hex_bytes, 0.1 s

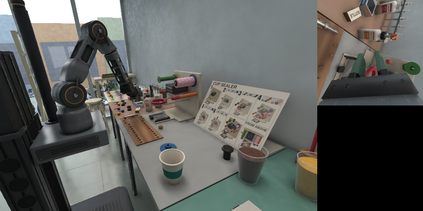R -158 283 1059, 26 55 79, 11 -83 54, 28. Base. Camera 452, -2 32 95, 100 7 0

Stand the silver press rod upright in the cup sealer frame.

8807CB8248B682F76CB47800800800
